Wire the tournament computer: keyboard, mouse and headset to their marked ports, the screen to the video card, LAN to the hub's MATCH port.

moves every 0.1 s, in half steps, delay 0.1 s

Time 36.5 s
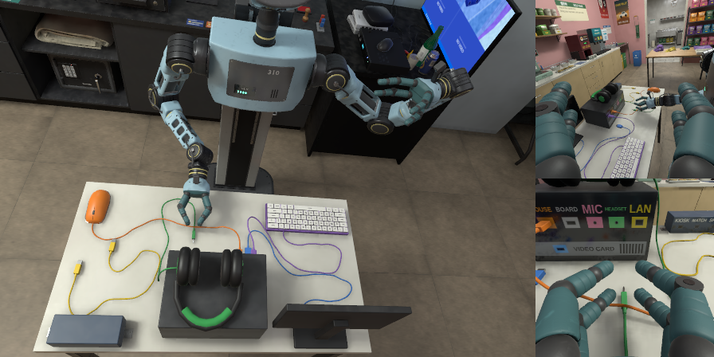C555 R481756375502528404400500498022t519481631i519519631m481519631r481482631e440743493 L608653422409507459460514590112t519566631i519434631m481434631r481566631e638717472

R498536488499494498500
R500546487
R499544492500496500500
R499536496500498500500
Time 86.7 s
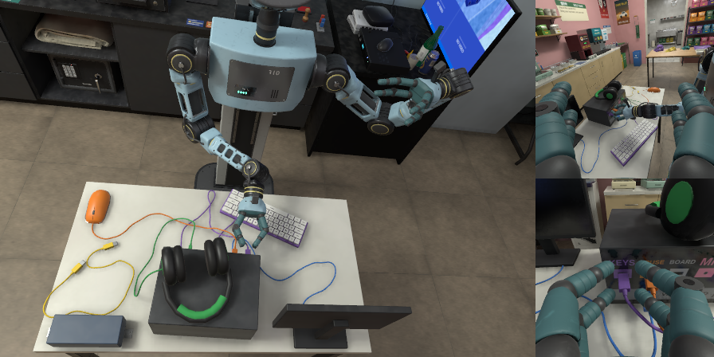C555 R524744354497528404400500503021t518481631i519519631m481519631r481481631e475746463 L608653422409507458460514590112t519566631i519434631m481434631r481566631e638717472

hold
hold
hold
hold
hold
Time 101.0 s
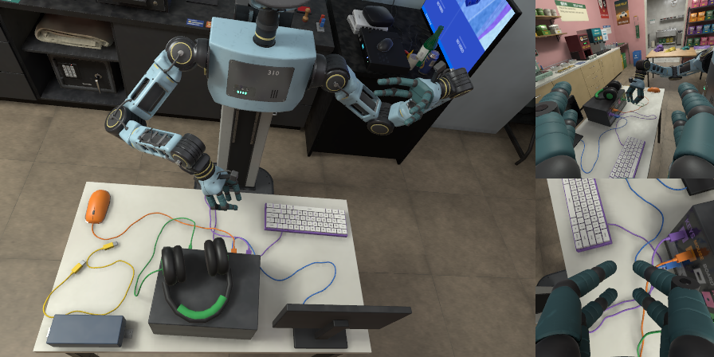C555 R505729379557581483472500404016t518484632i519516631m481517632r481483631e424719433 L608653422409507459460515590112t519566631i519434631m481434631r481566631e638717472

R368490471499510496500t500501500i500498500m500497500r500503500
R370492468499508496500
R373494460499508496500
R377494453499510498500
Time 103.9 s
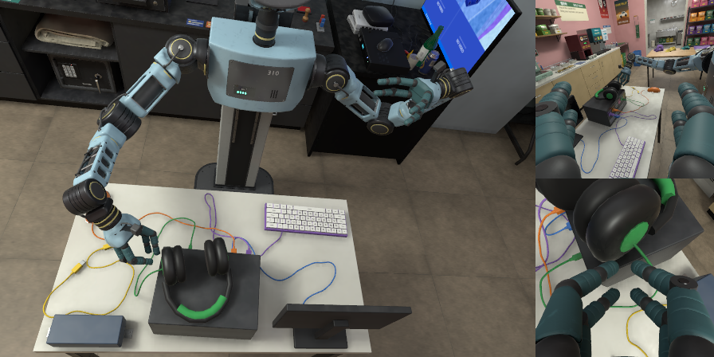C555 R457730335558577472457500410012t518486631i519515631m481514631r481486631e423706425 L608653422409507459460515590112t519566631i519434631m481434631r481566631e638717472

R525500499
R525500499
R527498499
R525498499t501498500
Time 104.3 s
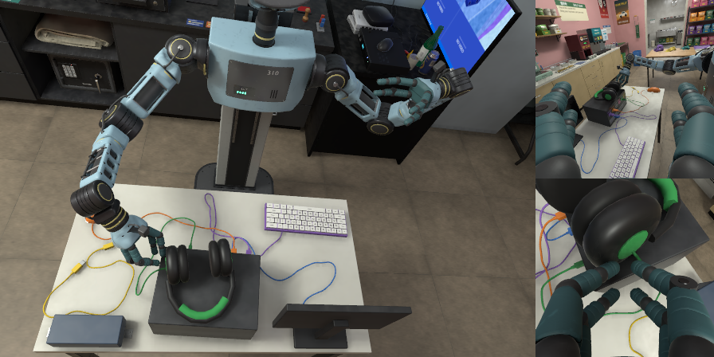C555 R461730335558577473457500410011t518487631i519515631m481514631r481486631e425707424 L607653422409507459460515590112t519566631i519434631m481434631r481566631e638717472

R523498500
R515498501
hold
R503498501
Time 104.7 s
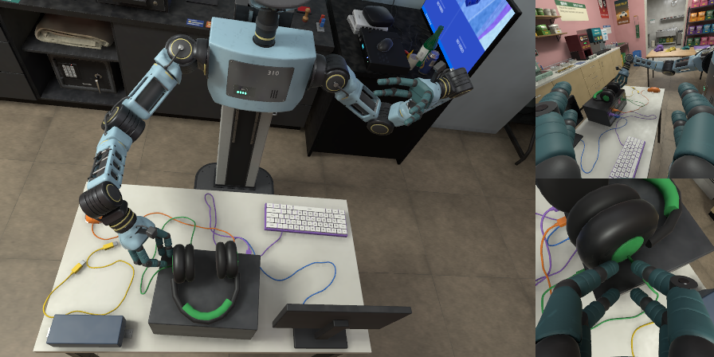C555 R466729334558577472457500410012t519486631i519515631m481514631r481486631e426707423 L608653422409507459460515590112t519566631i519434631m481434631r481566631e638717472

hold
hold
hold
R484486510t499493501i500506500m500506500r500494500
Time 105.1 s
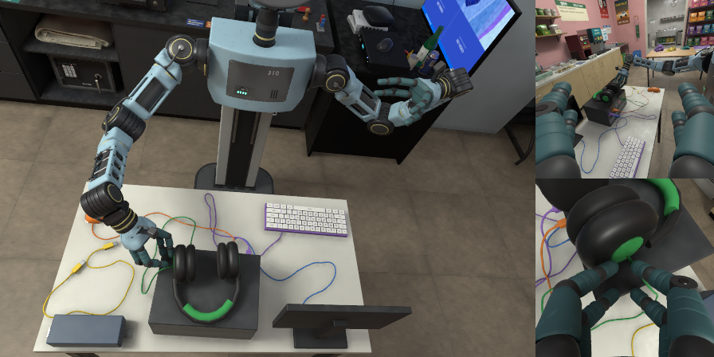C555 R466729334558577472457500410013t519486631i519515631m481514631r481486631e426707423 L608653422409507458460515590112t519566631i519434631m481434631r481566631e638717472

R466474517m500507500r500493500
R446466526501498502500t500495500
R432470531502494506500i500503500
R418480533503490509500
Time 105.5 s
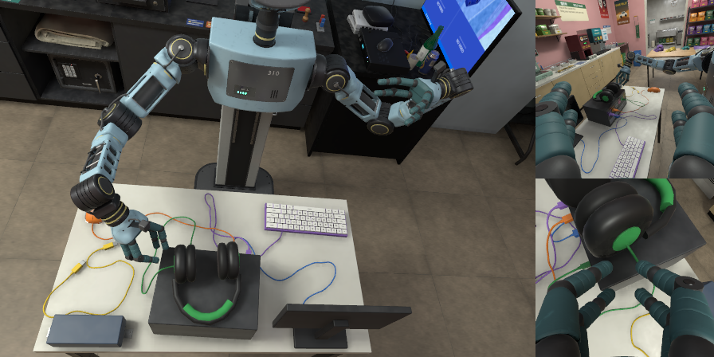C555 R460725337558577473458500409024t519479631i519520631m481520632r481480631e424706425 L608653422409507459460515590112t519566631i519434631m481434631r481566631e638717472

R410488532504486511500e470468511
R415494530507486513500
R430496525506488511500
R457498517
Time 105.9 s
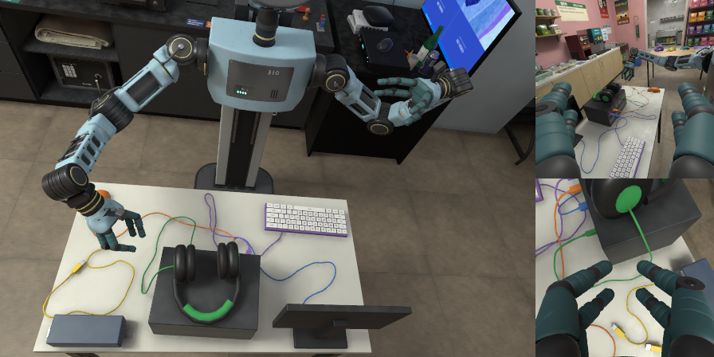C555 R444723343554581480465500406025t519479631i519521631m481521632r481479631e418701427 L608653422409507459460515590112t519566631i519434631m481434631r481566631e637717472

hold
hold
hold
R486510507499498503500
R471524515498492507500
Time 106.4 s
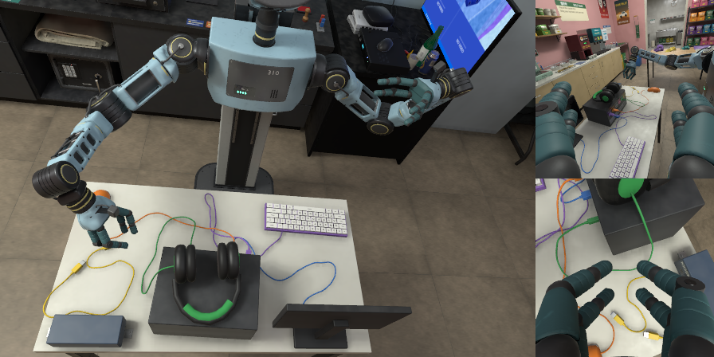C555 R441723344553583482467500406025t519479631i519521631m481521632r481479631e417700427 L608653422409507459460514590112t519566631i519434631m481434631r481566631e637717472

R452542526496478518500
R439554532494464530500
R434560536493450539500
R436560536494440543500
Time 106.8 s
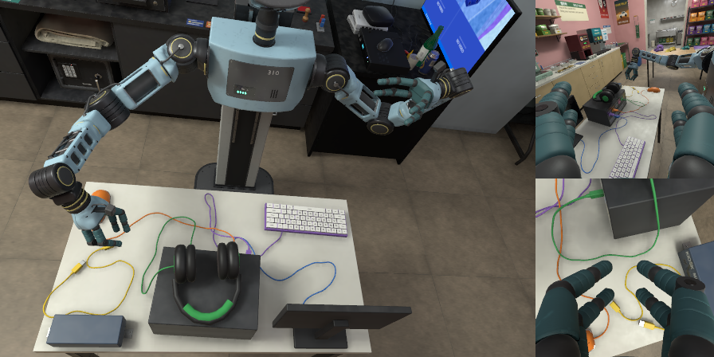C555 R433730348547587485478495402025t519479631i519521631m481521632r481479631e415700430 L608653422409507459460515590112t519566631i519434631m481434631r481566631e637717472

R443564535498434543500
R449570531500432542500
R462580524505438537500
R474584518504448530500
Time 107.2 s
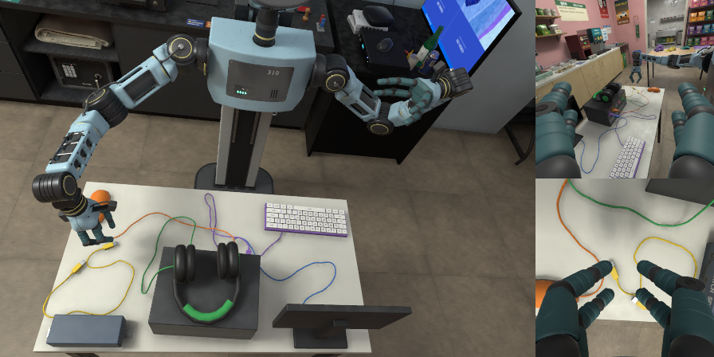C555 R422742354526597498519492402026t519479631i519521631m481521632r481479631e414700431 L608653422409507459460515590112t519566631i519434631m481434631r481566631e637717472

R487576511505466520500
R496558508501482510500
R499534504501492504500
hold
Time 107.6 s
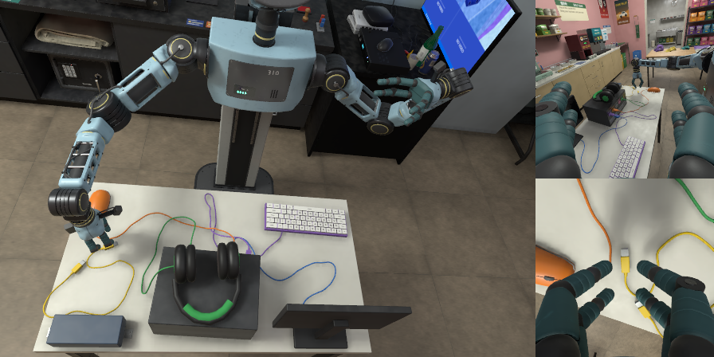C555 R418756356511599505544500410026t519479631i519521631m481521632r481479631e416703430 L608653422409507458460514590112t519566631i519434631m481434631r481566631e637717472

hold
hold
R510516503
R517534507500498500500
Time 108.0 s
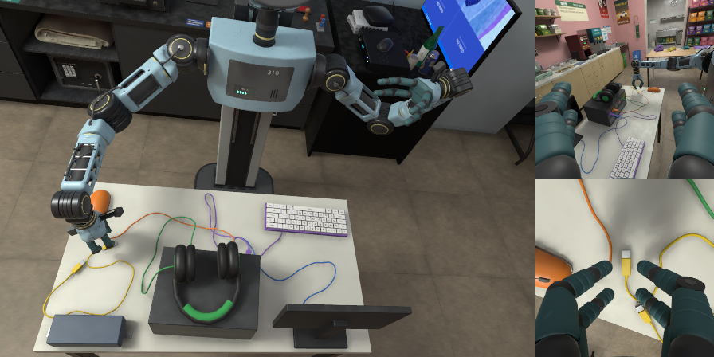C555 R418758356511599505545500411026t519479631i519521631m481521632r481479631e416704430 L608653422409507459460515590112t519566631i519434631m481434631r481566631e637717472

R520544508
R515544507
R508538506
R504530505
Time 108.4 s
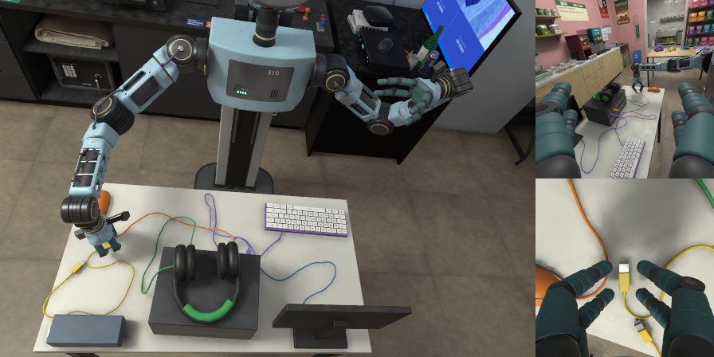C555 R421766357511599506546500411026t519479631i519521631m481521632r481479631e417707430 L608653422409507459460515590112t519566631i519434631m481434631r481566631e637717472

hold
R499506503
hold
hold
hold
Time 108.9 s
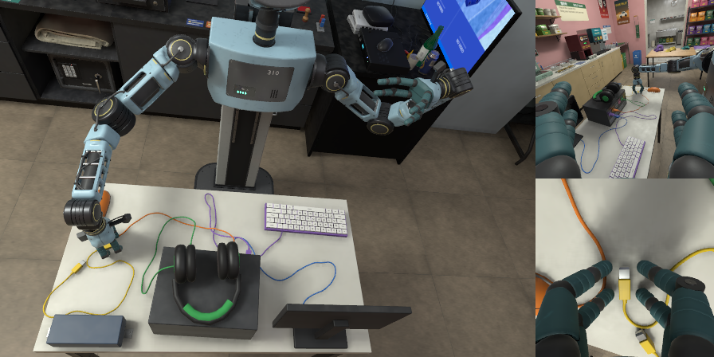C555 R422769357511599506546500411026t519479631i519521631m481521632r481479631e418708431 L608653422409507459460515590112t519566631i519434631m481434631r481566631e637717472

Rt500505500i500494500m500494500r500506500
hold
Rt500505500i500494500m500494500r500506500
Rt500501499i500498499m500497499r500502499
Rt500505498i500493497m500492497r500507497
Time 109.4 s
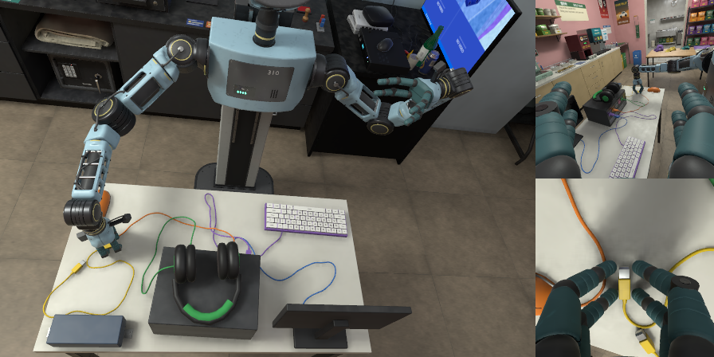C555 R422769357511599506546500411015t519484631i519515631m481515631r481485631e418708431 L608653422409507459460515590112t519566631i519434631m481434631r481566631e637717472

Rt500503500i500498500m500498500r500502500
Rt500502500i500496499m500495499r500505499
Rt500503499i500493498m500491497r500509497
Rt500506497i500489495m500487494r500513494
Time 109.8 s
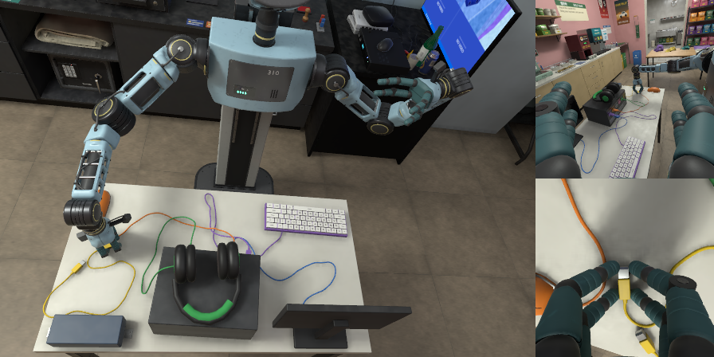C555 R422769357511599506546500411008t519487630i519512630m481513631r481486631e418708431 L608653422409507459460515590112t519566631i519434631m481434631r481566631e637717472

Ri500491496
R506492500500508500500m500488495r500512495
R517478494500524500500t500499500i500501500m500492497r500508497
R526470491498546501500t500496502i500505502m500497499r500503499
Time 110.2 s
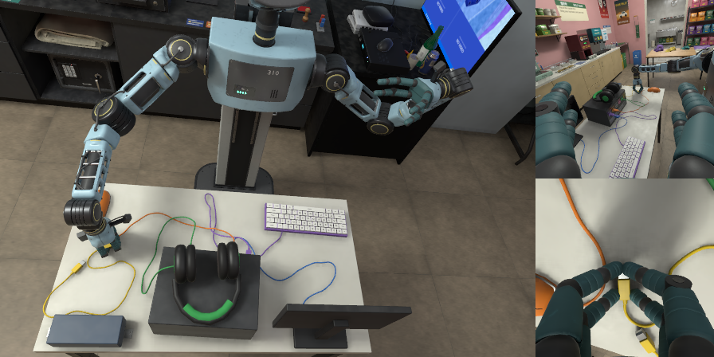C555 R422768357511599506543500410000t519491628i519505627m481512630r481487630e418708431 L608653422409507459460515590112t519566631i519434631m481434631r481566631e637717472

R535472490498566501500
R537484491500582500500t499500500i500499500m500492497r500508497e498504505
R540492492499590498500t500504498i500494497m500487495r500513495
R538498493499594498500i500493497
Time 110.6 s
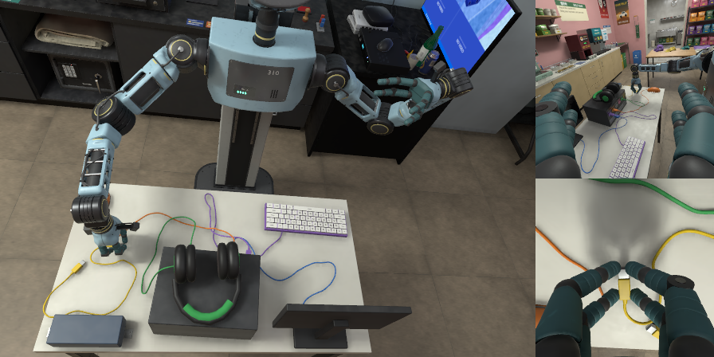C555 R428764355511599501510500400004t519488630i519508629m481513631r481487631e418708431 L608653422409507459460515590112t519566631i519434631m481434631r481566631e637717472

R537498495499594498500t500503499m500488495r500512495
R535498496500594500500i500497499
R533500499500594500500t500496502i500505503m500497499r500504499
R530500496500592500500t500497501i500503502m500495498r500505498
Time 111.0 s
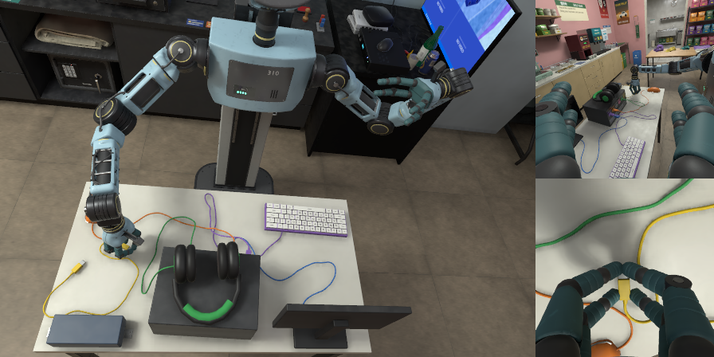C555 R435764353510599494446500416000t519491629i519505627m481513631r481487630e418711433 L608653422409507459460515590112t519566631i519434631m481434631r481566631e638717472

R526502495499590498500t500501500i500498499m500490496r500510496
R524510491497576499500t500504498i500495497m500487495r500512495
R525524487498550501500i500495497
R517530490490526497500m500488495
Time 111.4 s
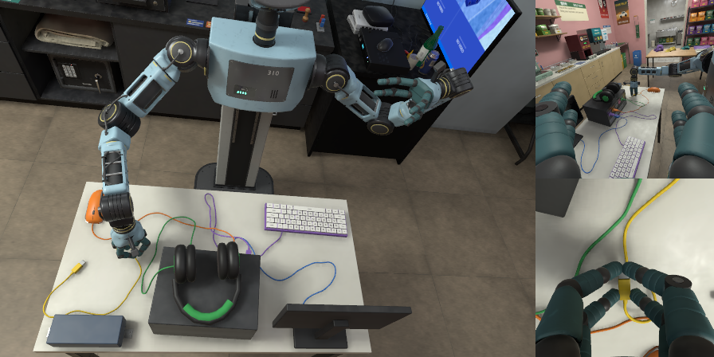C555 R440765352506599489411500454000t519491629i519505627m481513631r481487630e420714433 L608653422409507459460515590112t519566631i519434631m481434631r481566631e638717472

R509520497477510489500
R500506506454504478500e445516579
R494496513434500470500
R492494518421498464500
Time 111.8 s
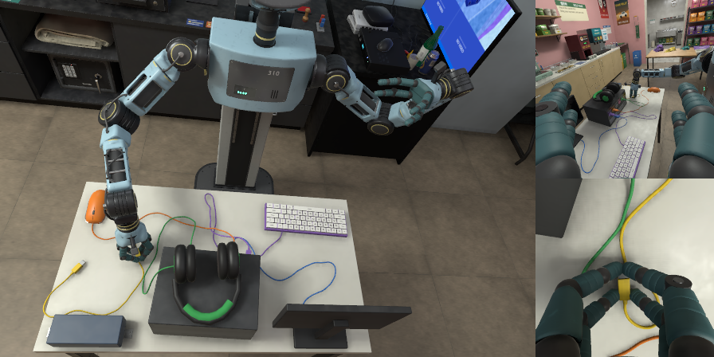C555 R442768350512595471408500461000t519491628i519504627m481512631r481487630e418718438 L608653422409507459460514590112t519566631i519434631m481434631r481566631e638717472

R492496520416498462500
R492498518422498466500
R493500515437500474500
R496500512450500480500
